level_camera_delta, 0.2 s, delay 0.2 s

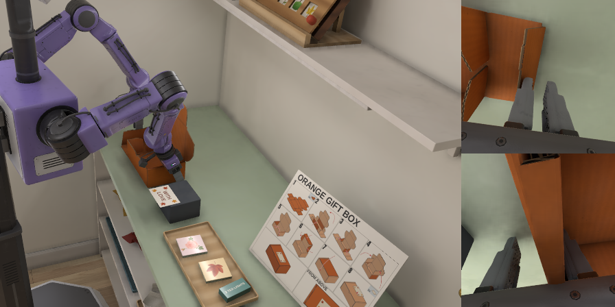R -95 1052 1487, 36 92 14, -47 5 88, 49. L -285 998 1758, 0 100 0, -48 0 88, 16. Base. Camera 1874, 5 53 85, 100 -9 0

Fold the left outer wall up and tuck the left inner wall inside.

R503513498500500496500 L499507505500500500532 B500500500
